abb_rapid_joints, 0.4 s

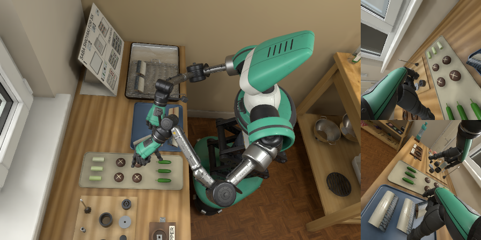R joints 66 12 -46 94 62 -85 -15, 513 71 80, 1 0 -100, 28 96 0, 72, tips 15 -12 123, 16 106 123, 6 44 74, -10 40 66, -21 39 59. L joints 80 46 -52 107 38 -112 43, 559 273 152, -13 33 -93, -96 -26 4, 71, tips 15 12 123, 15 -105 124, 6 -44 74, -10 -40 66, -22 -39 59. Torso joints 183. Base. Camera 559 724 1191, -12 -53 -84, -99 3 12
T_ROB_R: MoveAbsJ [66.1,12.4,-46.1,93.6,61.7,-84.7,-15.4], vmax, fine, tool0;
T_ROB_R: g_MoveTo 72.2;
T_ROB_R: Set_thumb [14.9,-12.4,122.9];
T_ROB_R: Set_index [15.5,105.9,123.5];
T_ROB_R: Set_middle [6.0,43.6,74.0];
T_ROB_R: Set_ring [-9.7,40.1,65.8];
T_ROB_R: Set_little [-21.3,38.7,59.3];
T_ROB_L: MoveAbsJ [79.5,46.4,-51.7,106.6,37.5,-111.9,43.2], vmax, fine, tool0;
T_ROB_L: g_MoveTo 71.5;
T_ROB_L: Set_thumb [14.9,11.8,123.1];
T_ROB_L: Set_index [15.0,-105.4,123.8];
T_ROB_L: Set_middle [6.4,-43.9,74.0];
T_ROB_L: Set_ring [-9.7,-40.2,66.1];
T_ROB_L: Set_little [-21.5,-38.6,59.3];
Set_torso [183.2];
Set_base [0.0,0.0,0.0];

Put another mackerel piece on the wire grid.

T_ROB_R: MoveAbsJ [64.0,13.2,-46.8,94.3,60.7,-83.0,-16.1], vmax, fine, tool0;
T_ROB_R: Set_thumb [15.0,-12.2,122.8];
T_ROB_R: Set_index [15.6,105.9,123.5];
T_ROB_R: Set_middle [6.1,43.1,73.3];
T_ROB_R: Set_ring [-9.9,40.2,65.4];
T_ROB_R: Set_little [-21.1,38.6,59.2];
T_ROB_L: MoveAbsJ [79.5,46.3,-51.7,106.5,37.5,-111.8,43.1], vmax, fine, tool0;
T_ROB_L: Set_thumb [14.9,12.0,123.3];
T_ROB_L: Set_index [15.2,-104.7,124.4];
T_ROB_L: Set_middle [6.4,-43.7,73.6];
T_ROB_L: Set_ring [-9.8,-39.8,65.9];
T_ROB_L: Set_little [-21.0,-38.8,58.9];
